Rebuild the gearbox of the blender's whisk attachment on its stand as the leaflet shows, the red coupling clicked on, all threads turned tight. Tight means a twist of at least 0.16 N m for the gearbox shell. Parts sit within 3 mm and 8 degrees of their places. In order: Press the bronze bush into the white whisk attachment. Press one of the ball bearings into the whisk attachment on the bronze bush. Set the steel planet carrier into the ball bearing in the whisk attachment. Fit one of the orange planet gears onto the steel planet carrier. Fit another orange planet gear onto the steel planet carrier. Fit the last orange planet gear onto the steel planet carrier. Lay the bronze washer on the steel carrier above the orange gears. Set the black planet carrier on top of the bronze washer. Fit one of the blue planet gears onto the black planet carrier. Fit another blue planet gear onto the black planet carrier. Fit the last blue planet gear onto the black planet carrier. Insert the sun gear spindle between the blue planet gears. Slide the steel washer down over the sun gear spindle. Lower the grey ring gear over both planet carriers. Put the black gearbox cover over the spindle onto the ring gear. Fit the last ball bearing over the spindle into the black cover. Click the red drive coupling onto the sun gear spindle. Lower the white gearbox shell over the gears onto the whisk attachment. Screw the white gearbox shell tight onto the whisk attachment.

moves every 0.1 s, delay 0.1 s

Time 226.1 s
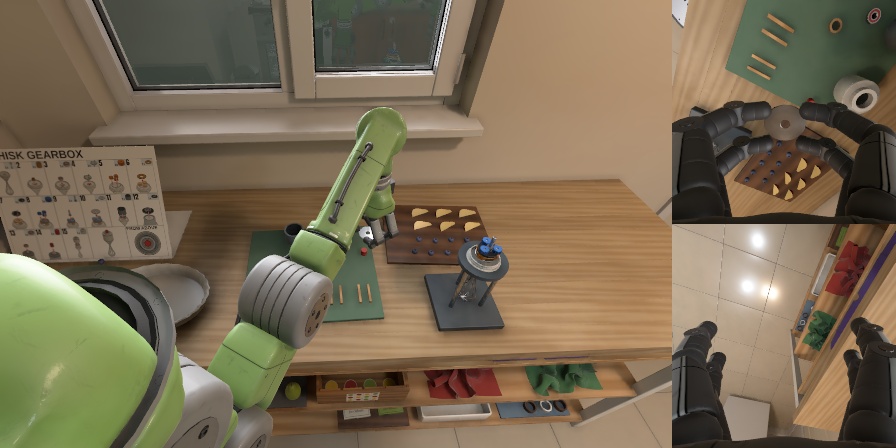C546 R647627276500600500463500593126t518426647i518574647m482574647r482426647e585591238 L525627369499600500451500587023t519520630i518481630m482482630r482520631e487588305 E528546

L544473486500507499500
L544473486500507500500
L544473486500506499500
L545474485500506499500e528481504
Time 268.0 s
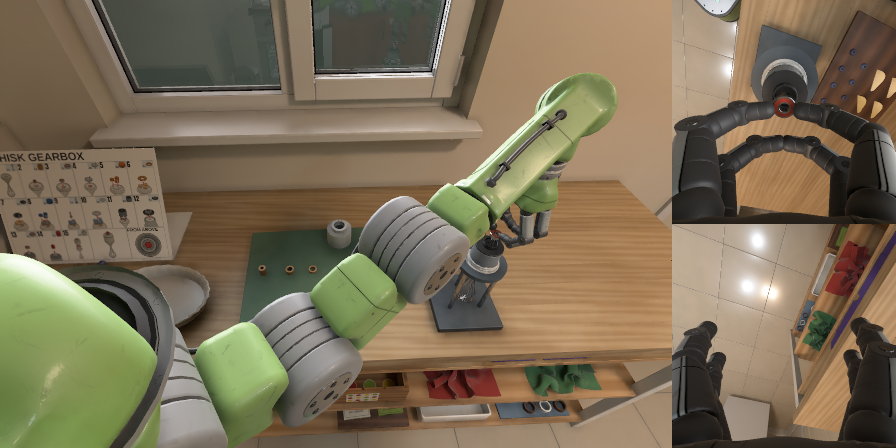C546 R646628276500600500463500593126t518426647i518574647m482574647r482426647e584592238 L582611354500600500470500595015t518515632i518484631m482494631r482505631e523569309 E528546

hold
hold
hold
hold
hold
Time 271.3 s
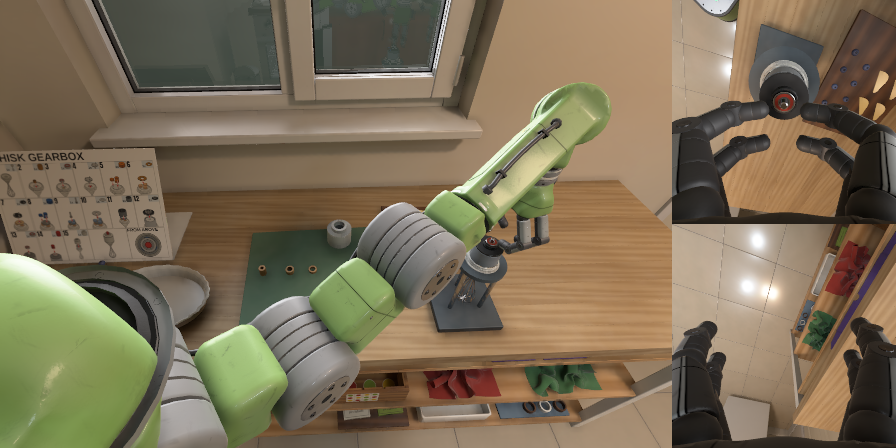C546 R646628276500600500463500593126t518426647i518574647m482574647r482426647e584592238 L582614354500600500470500595026t518521630i518479631m482479631r482520631e522571309 E528546

hold
L498498499
hold
hold
hold
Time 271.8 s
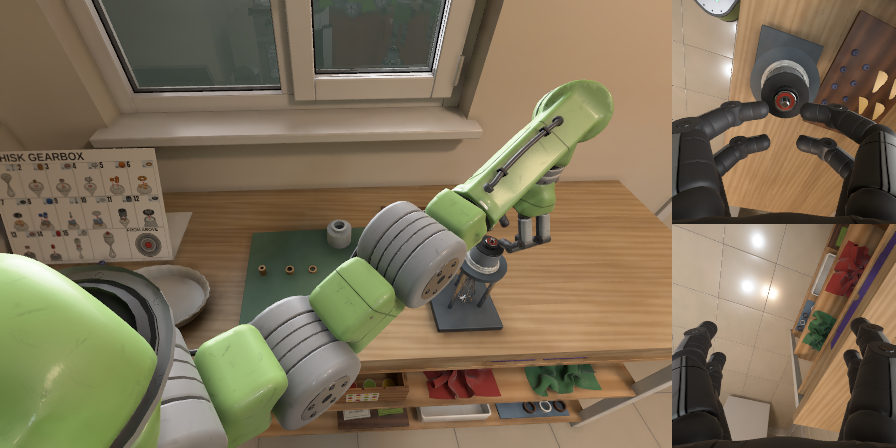C546 R646628276500600500463500593126t518426647i518574647m482574647r482426647e584592238 L582613354500600500470500595026t518521630i518479631m482479631r482520631e522570309 E528546

Lt500495500i500505500m500506500r500494500
hold
Li500505499m500506499r500494499
Lt500497500i500505499m500505499r500496499
Li500504500
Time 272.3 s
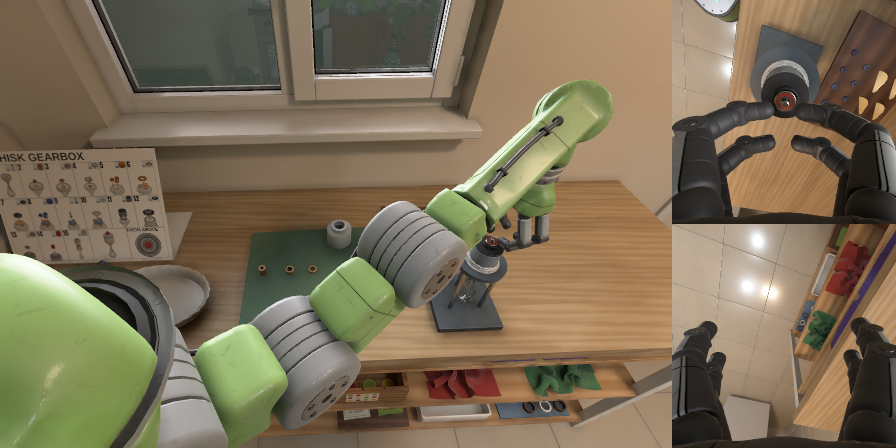C546 R646628276500600500463500593126t518426647i518574647m482574647r482426647e584592238 L582613354500600500470500595015t518516631i518485630m482486631r482514631e522570309 E528546

Lt500497500m500502500
Lt500499498i500504498m500504498r500495498
Lt500492495i500514492m500514492r500485492
Lt500499500i500503499m500502499r500498499
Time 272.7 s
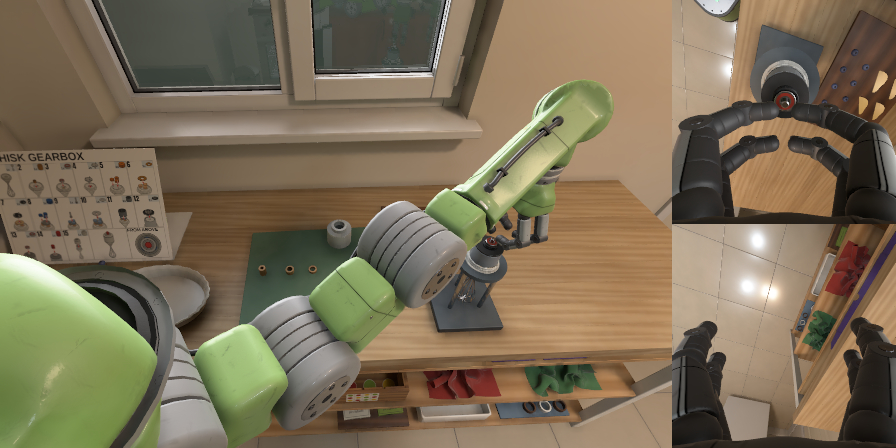C546 R646628276500600500463500593126t518426647i518574647m482574647r482426647e584592238 L582613354500600500470500595005t518512628i518491628m482492628r482508628e522570309 E528546

Lt500501502i500496503m500495503r500505503
L498500499
L498501499
L498503499
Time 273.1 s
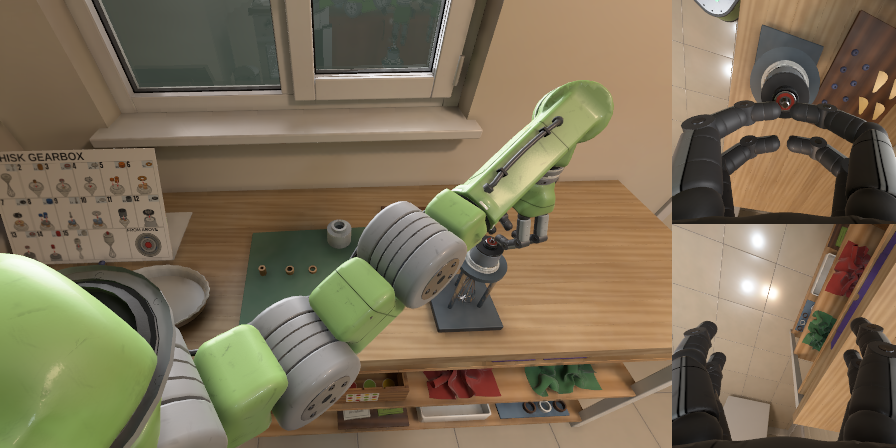C546 R646628276500600500463500593126t518426647i518574647m482574647r482426647e584592238 L582613354500600500470500595009t518513630i518488630m482488630r482512631e522571309 E528546

L498505499
L498506500
L498506500
L498506500
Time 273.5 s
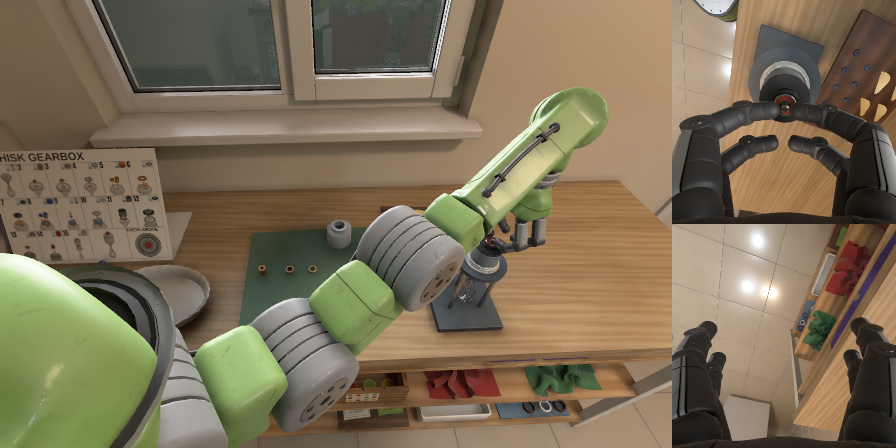C546 R646628276500600500463500593126t518426647i518574647m482574647r482426647e584592238 L582616354500600500470500595009t518513630i518488631m482487631r482512631e522572309 E528546

L498506499
L498507499
L498509499
L498512499t501500502
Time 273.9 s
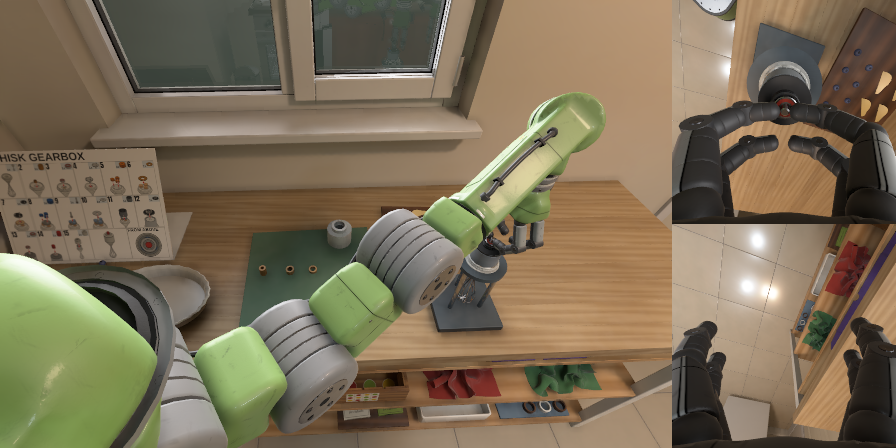C546 R647628276500600500463500593126t518426647i518574647m482574647r482426647e585592239 L582617355500600501470499595008t518512629i518488629m482487631r482512631e523574309 E528546

L498514500
L498515500t501501504i500498504
Lt500502503i500498503m500502499r500498499
Lt500499501i500504500m500507496r500492496
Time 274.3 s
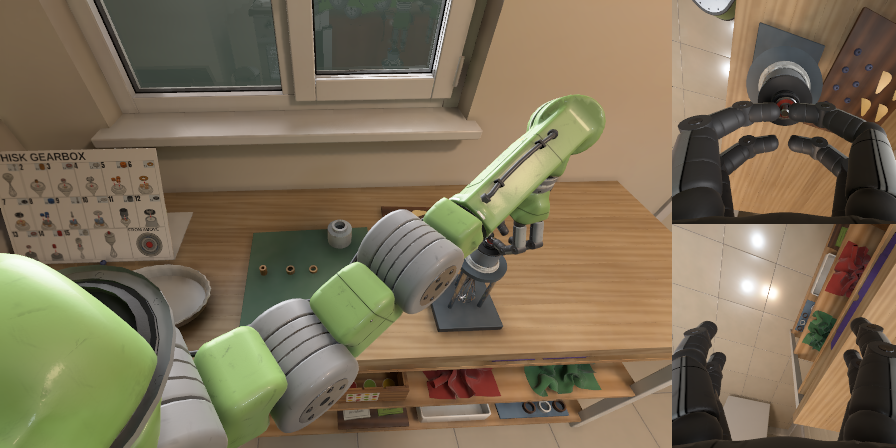C546 R647628277500600500463500593126t518426647i518574647m482574647r482426647e585592239 L583618355500600501470499595006t519510627i518488628m482488631r482512631e523574310 E528546

Lt500496499i500509497m500513493r500487493
L498514499t500494499i500511496m500513492r500487492
Lt500495500i500509498m500508496r500493496
Lt500496501i500508499m500506497r500494497
